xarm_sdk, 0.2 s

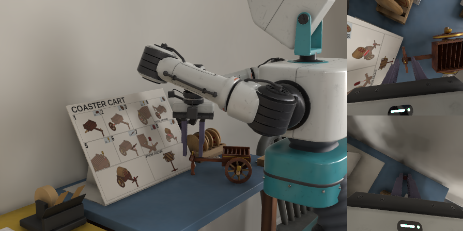R 659 -166 21, 38 14 -92, 34 -94 0, 15. L 444 -10 77, 1 0 -100, -86 -51 -1, 40. Camera -361 1077 492, 62 -76 -21, -78 -63 -1
right.set_servo_cartesian([658.9, -166.3, 21.3, 179.9, -23.6, 20.1])
right.set_gripper_position(99)
left.set_servo_cartesian([443.9, -10.4, 77.5, -179.2, -0.3, -59.4])
left.set_gripper_position(264)

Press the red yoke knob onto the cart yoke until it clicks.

right.set_servo_cartesian([655.1, -165.9, 52.3, 179.9, -23.6, 20.1])
right.set_gripper_position(0)
left.set_servo_cartesian([434.7, 2.2, 102.2, -179.2, -0.3, -59.4])
